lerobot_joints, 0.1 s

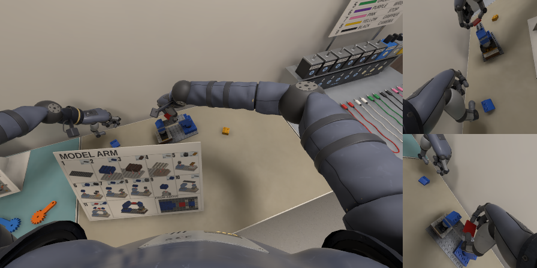R joints 76 2 -99 73 56 -46 39, 558 151 140, 0 -1 -100, 70 72 0, 16, tips 18 25 107, 18 67 108, 6 45 63, -10 43 56, -22 42 51. L joints 65 72 -95 84 119 -33 -55, 508 404 94, 0 0 -100, -71 70 0, 22, tips 16 -21 106, 17 -73 108, 6 -44 74, -10 -40 66, -21 -39 60. Torso joints 834. Base. Head 2 57. Camera 120 3 691, 54 2 -84, 3 -100 0
{"right_j1.pos": 75.9, "right_j2.pos": 2.0, "right_j3.pos": -99.3, "right_j4.pos": 73.1, "right_j5.pos": 55.6, "right_j6.pos": -45.7, "right_j7.pos": 39.4, "right_grip.pos": 16, "right_thumb_x.pos": 17.5, "right_thumb_y.pos": 25.2, "right_thumb_z.pos": 106.8, "right_index_x.pos": 17.9, "right_index_y.pos": 67.2, "right_index_z.pos": 107.6, "right_middle_x.pos": 6.3, "right_middle_y.pos": 44.7, "right_middle_z.pos": 62.7, "right_ring_x.pos": -9.9, "right_ring_y.pos": 43.4, "right_ring_z.pos": 55.5, "right_little_x.pos": -21.9, "right_little_y.pos": 42.0, "right_little_z.pos": 50.6, "left_j1.pos": 64.9, "left_j2.pos": 72.2, "left_j3.pos": -94.5, "left_j4.pos": 84.3, "left_j5.pos": 119.2, "left_j6.pos": -33.1, "left_j7.pos": -55.5, "left_grip.pos": 23, "left_thumb_x.pos": 16.2, "left_thumb_y.pos": -20.7, "left_thumb_z.pos": 106.2, "left_index_x.pos": 16.5, "left_index_y.pos": -72.8, "left_index_z.pos": 107.8, "left_middle_x.pos": 6.1, "left_middle_y.pos": -43.6, "left_middle_z.pos": 74.0, "left_ring_x.pos": -9.7, "left_ring_y.pos": -40.3, "left_ring_z.pos": 65.8, "left_little_x.pos": -21.3, "left_little_y.pos": -39.3, "left_little_z.pos": 59.6, "t1.pos": 833.7, "forward.pos": 0.0, "left.pos": 0.0, "turn_left.pos": 0.0, "pan.pos": 1.7, "tilt.pos": 57.3}

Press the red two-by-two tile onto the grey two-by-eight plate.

{"right_j1.pos": 75.0, "right_j2.pos": 0.8, "right_j3.pos": -98.6, "right_j4.pos": 74.1, "right_j5.pos": 48.5, "right_j6.pos": -51.2, "right_j7.pos": 51.7, "right_grip.pos": 0, "right_thumb_x.pos": 17.8, "right_thumb_y.pos": 36.6, "right_thumb_z.pos": 102.2, "right_index_x.pos": 19.6, "right_index_y.pos": 55.1, "right_index_z.pos": 102.1, "right_middle_x.pos": 6.3, "right_middle_y.pos": 44.7, "right_middle_z.pos": 62.7, "right_ring_x.pos": -10.1, "right_ring_y.pos": 43.7, "right_ring_z.pos": 55.3, "right_little_x.pos": -21.5, "right_little_y.pos": 42.1, "right_little_z.pos": 50.6, "left_j1.pos": 64.9, "left_j2.pos": 72.2, "left_j3.pos": -94.5, "left_j4.pos": 84.3, "left_j5.pos": 119.2, "left_j6.pos": -33.1, "left_j7.pos": -55.5, "left_grip.pos": 23, "left_thumb_x.pos": 16.9, "left_thumb_y.pos": -21.0, "left_thumb_z.pos": 107.0, "left_index_x.pos": 16.6, "left_index_y.pos": -72.8, "left_index_z.pos": 107.7, "left_middle_x.pos": 6.1, "left_middle_y.pos": -43.6, "left_middle_z.pos": 74.1, "left_ring_x.pos": -9.7, "left_ring_y.pos": -40.3, "left_ring_z.pos": 65.9, "left_little_x.pos": -21.4, "left_little_y.pos": -39.7, "left_little_z.pos": 59.5, "t1.pos": 833.6, "forward.pos": 0.0, "left.pos": 0.0, "turn_left.pos": 0.0, "pan.pos": 1.7, "tilt.pos": 57.3}
